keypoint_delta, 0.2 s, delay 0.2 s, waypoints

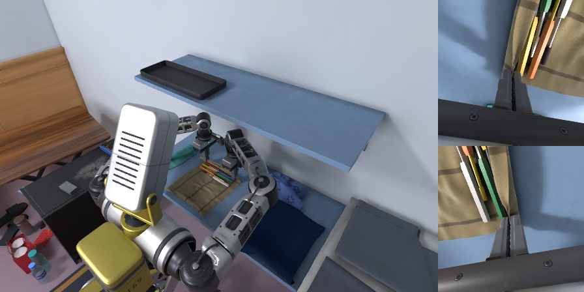R 47 829 825, 0 100 1, 65 -1 76, 2. L -84 829 942, -1 100 0, -65 -1 -76, 2. Base. Camera 873, -2 63 78, 100 3 0

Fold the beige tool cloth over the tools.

R481501480504500501498500494 L481501478505500504499499497 B500500500
